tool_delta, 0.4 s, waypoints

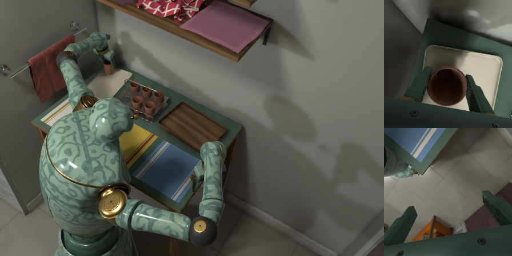R 157 1239 800, 0 100 0, 92 0 38, 110. L -368 1378 1676, 13 95 27, 89 1 -46, 54. Base. Camera 1455, 6 75 66, 100 -8 0

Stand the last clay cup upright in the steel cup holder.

R500500500 L489527440500500500492 B500500500
